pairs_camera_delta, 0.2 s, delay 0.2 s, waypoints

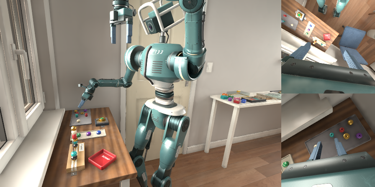R -465 92 1182, -55 82 18, -6 -25 97, 42. L -89 -236 678, -4 96 26, 66 22 -72, 110. Base. Camera 1287, 4 -96 -26

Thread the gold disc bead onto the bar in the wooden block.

R: position x=-30 y=+27 z=+96 rotation rx=+0.2 ry=+0.7 rz=+0.1 | L: position x=+0 y=-1 z=+0 | base forward=-1 left=+0 turn_left=+0.0
